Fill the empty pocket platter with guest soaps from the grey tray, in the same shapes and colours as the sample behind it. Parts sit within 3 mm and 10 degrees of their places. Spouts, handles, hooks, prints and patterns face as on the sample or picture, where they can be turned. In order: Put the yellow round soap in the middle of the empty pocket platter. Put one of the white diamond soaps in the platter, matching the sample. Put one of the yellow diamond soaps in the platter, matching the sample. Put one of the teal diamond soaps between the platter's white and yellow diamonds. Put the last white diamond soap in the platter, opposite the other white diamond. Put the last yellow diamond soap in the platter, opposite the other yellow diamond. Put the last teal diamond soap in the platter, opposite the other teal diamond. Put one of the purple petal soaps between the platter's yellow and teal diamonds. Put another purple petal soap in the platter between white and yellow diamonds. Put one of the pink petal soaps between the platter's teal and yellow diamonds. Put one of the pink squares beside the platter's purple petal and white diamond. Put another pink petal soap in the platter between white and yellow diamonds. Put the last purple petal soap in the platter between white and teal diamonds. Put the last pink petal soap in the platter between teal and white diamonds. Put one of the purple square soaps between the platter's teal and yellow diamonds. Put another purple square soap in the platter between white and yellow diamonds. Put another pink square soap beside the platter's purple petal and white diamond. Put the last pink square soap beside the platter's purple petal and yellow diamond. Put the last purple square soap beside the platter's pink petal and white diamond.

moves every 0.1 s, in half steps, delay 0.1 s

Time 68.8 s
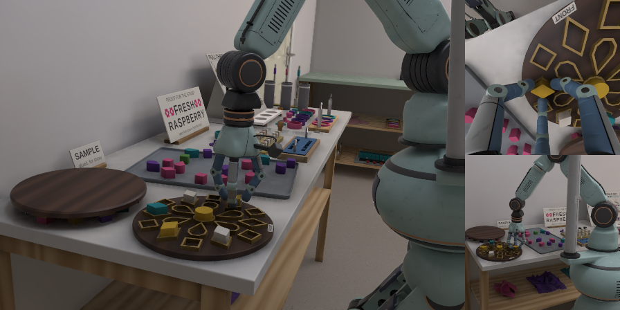C516 R506580464500600500407500463031t500476646i521512646m479512647e552448488

R500474500
R501466504
R502464510502498500500
R505466526502494500500
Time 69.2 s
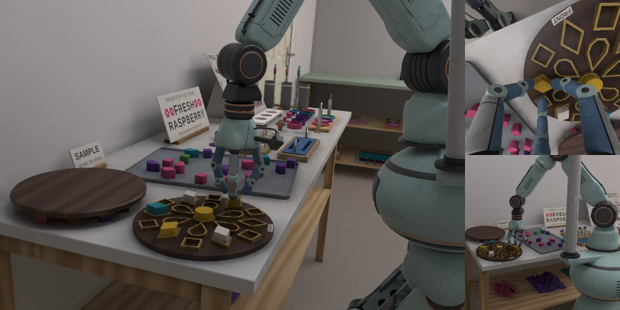C516 R506575464500600500407500463031t500476646i521512646m479512647e554445490

R511472547500492500500t500499500i501501500m499501500
R518480568500492500500
R521486584500490500500t500499500
R522490591500490500500
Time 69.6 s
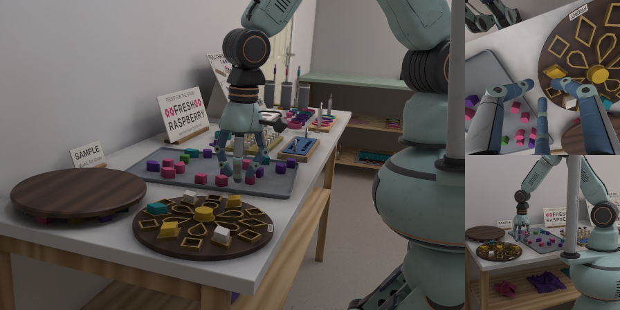C516 R508569474500600500409500458033t500476646i521512646m479512647e559440495

R523494595500490500500
R523498595502490500500
R523500597502492500500
R524500599500492500500
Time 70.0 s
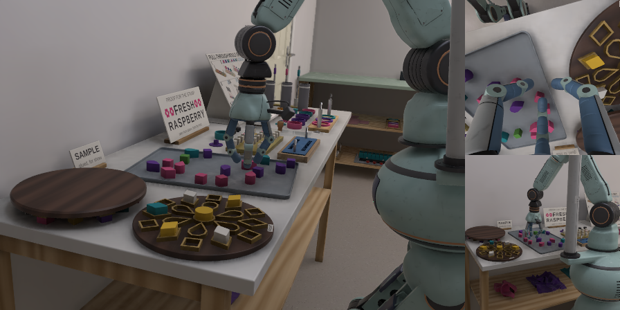C516 R513568494500600500413499451034t500475646i522513646m478513647e564436505

R523500597500490500500
R525500595502490500500
R523500595502490500500
R524502599502490500500
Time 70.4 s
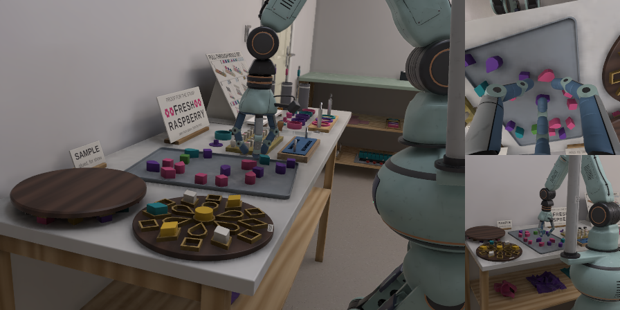C516 R518568516500600499416499446034t500475646i522513646m478513647e567434514

R523504597502490500500
R523508593502492500500
R522512589502492500500
R519518576502490500500
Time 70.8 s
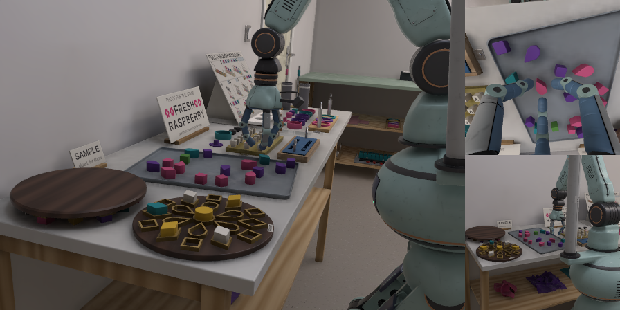C516 R523569537500600499420499440034t500475646i522513646m478513647e569434523

R514524562502490500500
R511530545502492500500
R505530527502494500500
R502518512
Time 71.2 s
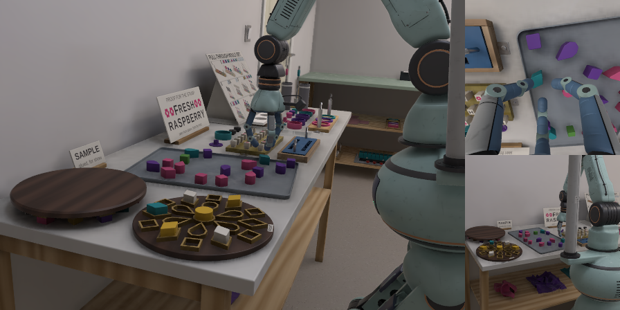C516 R526574551500600500424500434034t500475646i522513646m478513647e567437530

R501506504500498500500
hold
hold
R500508500
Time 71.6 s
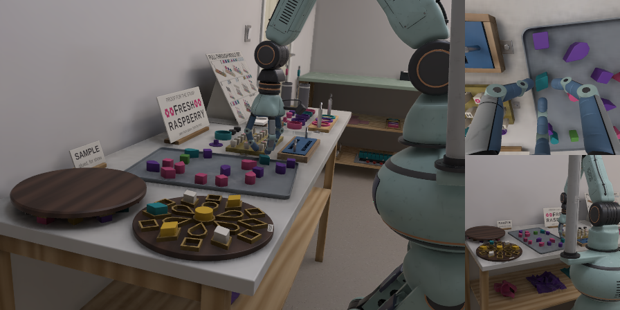C516 R526576552500600500426500433034t500475646i522513646m478513647e566439532

R500518502
R500524502
R500524500
R500518500
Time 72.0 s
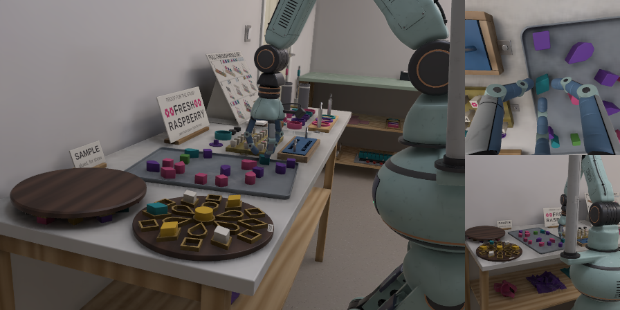C516 R526579553500600500426500433034t500475646i522513646m478513647e564441533

R500510500
hold
hold
Rt500505500i496498500m505497500
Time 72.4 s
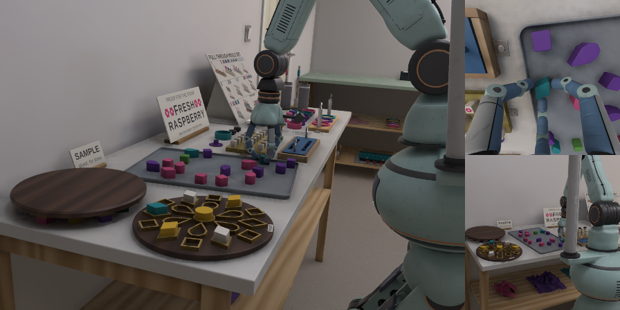C516 R526582553500600500426500433034t500475646i522513646m478513647e562443534

hold
Rt500505500m505497500
Rt500505500i496498500m505497499
Rt500502499i498499499m503498498
Rt500504497i494496497m507496496
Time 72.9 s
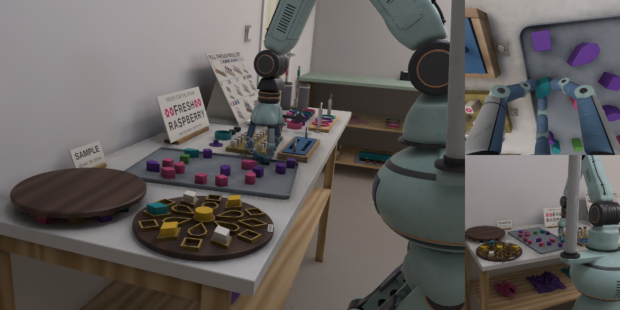C516 R526582553500600500426500433025t500480647i519511647m482510647e562442534

R500502500t500505497i493496496m508495496
Ri494496497m507496497
hold
Ri495497498
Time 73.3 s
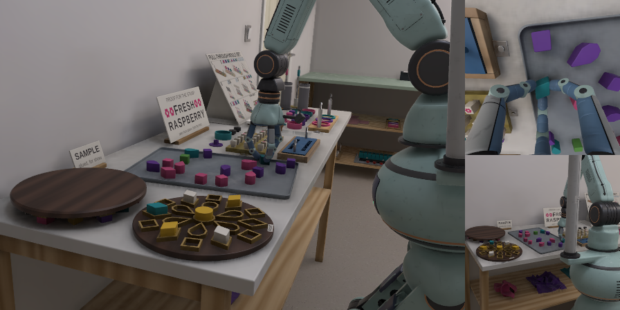C516 R526582553500600500426500433024t500480646i518510646m483510646e562443534

Rm506496497
R500498500
R500486500
R500472500500498500500
R499462496
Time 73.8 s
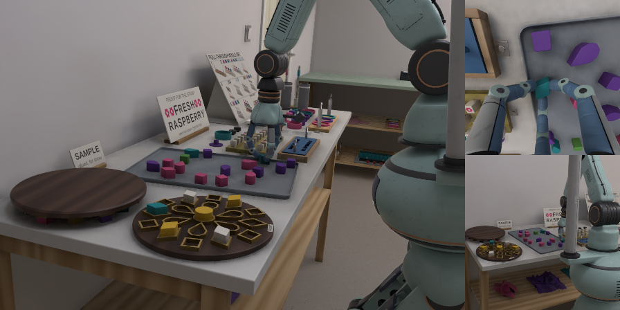C516 R526582553500600500426500433024t500480646i518510646m483510646e563442534

R498460490500496500500
R496462470500490500500
R494468448500484498500
R491476424500482498500
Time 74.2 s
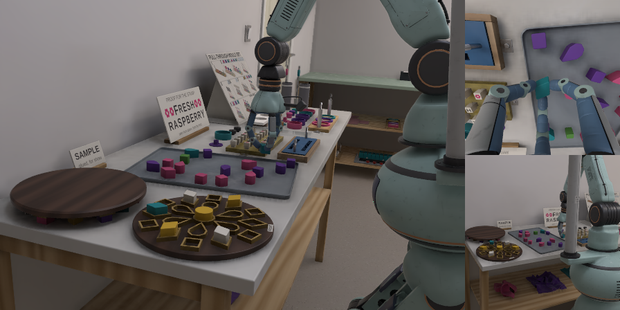C516 R526573550500600500429500430024t500480646i518510646m483510646e568437529

R488484409500484500500m505495498
R488490396500484500500
R489494392498482500500
R488498390498482500500
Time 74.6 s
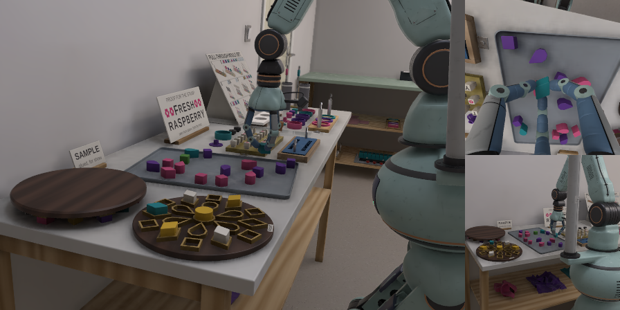C516 R524569531500600501438501422024t500480646i518510646m483510647e570433520

R487500393498484500500
R486502391498484500500
R486500391498484500500
R487500393498482500500
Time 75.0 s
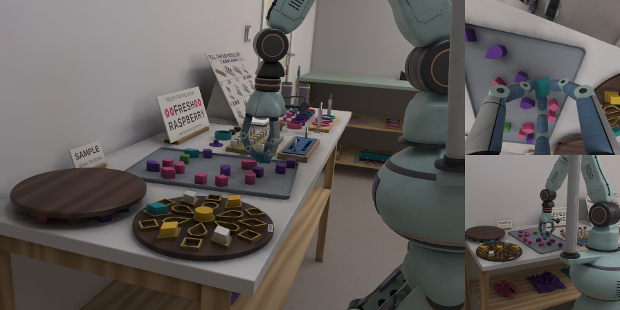C516 R522569507500600501449501414024t500480646i518510646m483509647e568433510

R486502391498482500500
R486502391498484498500
R484500391498484498500
R487502393498482500500
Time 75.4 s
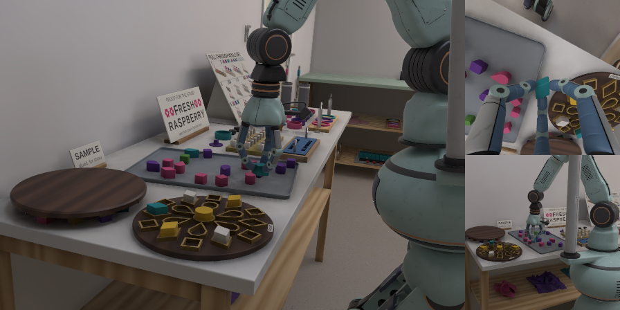C516 R519569483500600501460501408024t500480646i518510646m483509647e565435500

R487504394498482500500
R488504396498484500500i496496498
R486506401498484500500
R489510414498484500500
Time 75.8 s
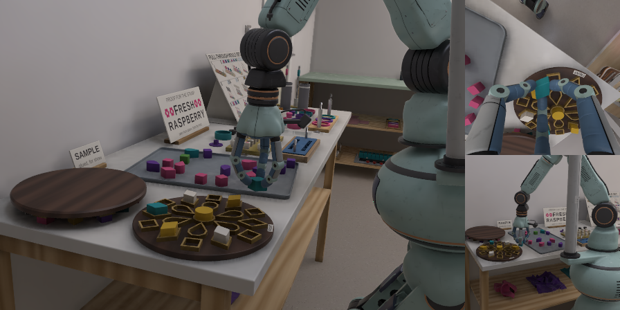C516 R517569463500600501471501404024t500480646i518510646m483509647e562439489

R492514430498484500500
R495516452498484500500
R496516470500488500500
R497510486500494500500
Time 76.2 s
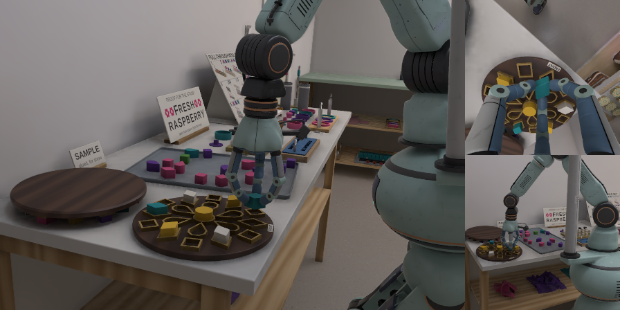C516 R515571446500600500482500402024t500480646i518510646m483509647e559444480

R499502496498498500500
hold
hold
R500508498500498500500
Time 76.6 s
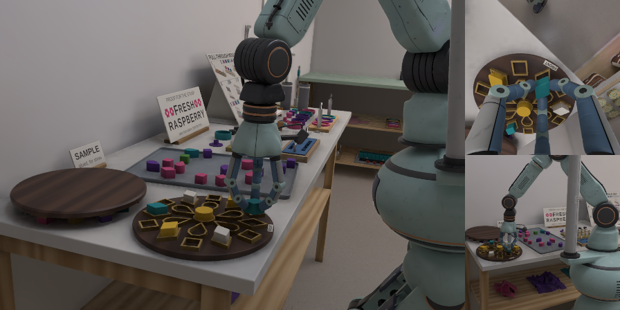C516 R514573443500600500487500401024t500480646i518510646m483509647e558445479

R500516498
R500522498500498500500
R498520500
R498518500
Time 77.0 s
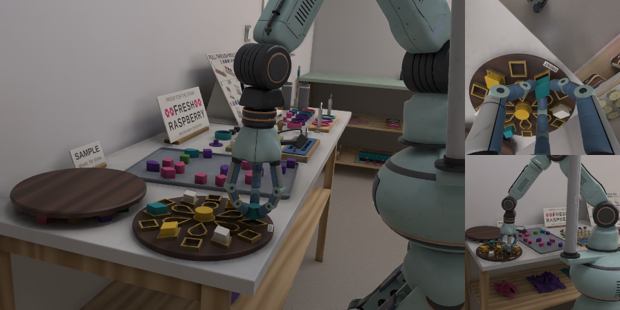C516 R514576443500600500488500401024t500480646i518510646m483509647e557446478

R500516500
R500512500
R500508500t500504499i497497499m504497498
Rt500501499i499499499m502499499
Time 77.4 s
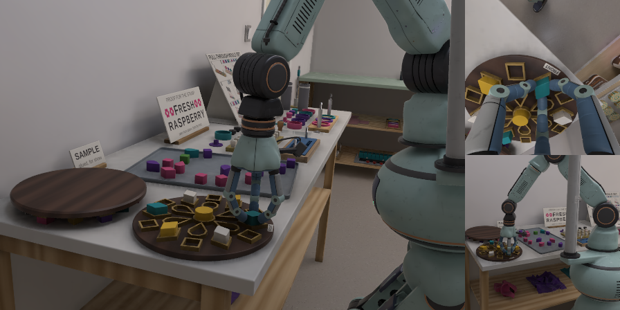C516 R514579443500600500488500401024t500480646i518510646m483509647e555448477

Rt500499500i501501500m499501500
Rt500497500i502501500m497501500
Rt500498500i502501500m498501500
hold
Rm498501500
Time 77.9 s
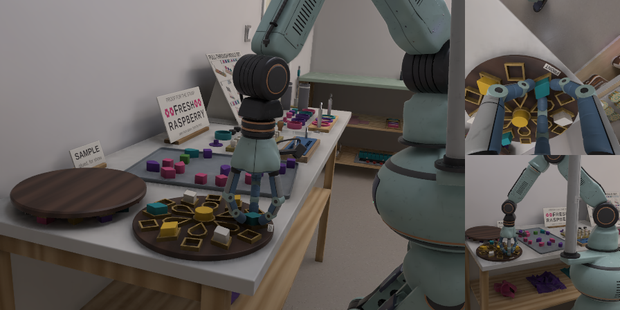C516 R514580443500600500488500401029t500477646i520511646m481511647e555449477

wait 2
R500488500t500499500i500501501
R500476500
R500466502
R500464510
